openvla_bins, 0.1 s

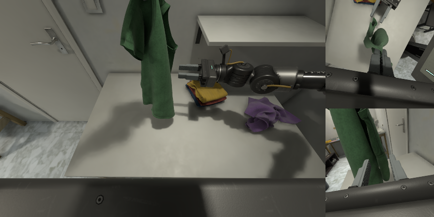R 74 -145 456, -99 -9 11, 14 -80 58, 41. L -35 -244 243, 26 52 81, 16 80 -57, 3. Base. Head 0 54. Camera 573, 0 -58 -81

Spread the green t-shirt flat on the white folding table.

123 126 129 128 128 128 96 128 128 128 128 128 128 11 128 128 128 128 128
